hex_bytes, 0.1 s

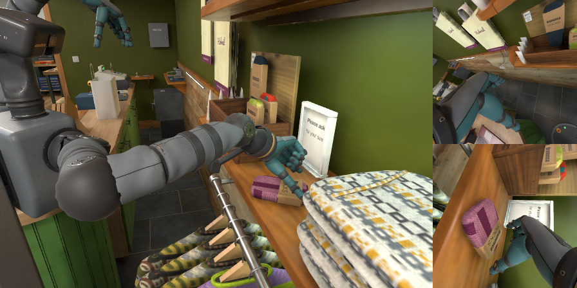R 187 304 510, 69 71 -18, 25 0 97, 70, tips 16 -12 123, 15 104 124, 6 43 74, -10 40 66, -22 39 59. L -308 11 827, 0 100 0, -52 0 -85, 96, tips 15 12 123, 21 -106 124, 4 -106 125, -13 -107 122, -28 -104 102. Camera 348, 0 38 92, 100 1 0

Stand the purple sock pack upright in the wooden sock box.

82A7FF828810802814441800800800800800800800800800800800800800800800800800800800800800000800800800800800800800800800800800800800800800
